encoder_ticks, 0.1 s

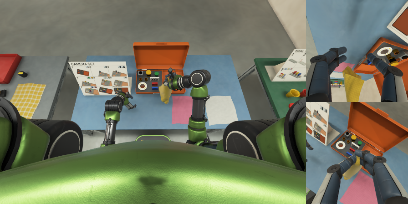R joints -3 -7 134 47 -106 57, 480 -88 346, 67 28 -69, 58 -78 25, 0, tips 0 -4 146, 12 3 147, -12 6 148. L joints -2 -26 120 6 -46 -156, 403 152 152, 17 -37 -91, 96 28 7, 50, tips 0 34 145, 12 -33 147, -12 -33 147. Torso joints 823. Base. Head 0 69. Camera 88 0 953, 36 0 -93, 0 -100 0
2014,1973,3574,2584,845,2697,0,0,-4,146,12,3,147,-12,6,148,2026,1755,3419,2114,1525,276,50,0,34,145,12,-33,147,-12,-33,147,823,0,0,2048,2048,2829

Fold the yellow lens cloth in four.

2003,1963,3576,2521,839,2544,0,0,11,138,12,-8,141,-12,-8,142,2026,1755,3419,2114,1525,276,50,0,35,145,12,-33,147,-12,-33,146,823,0,0,2048,2048,2828
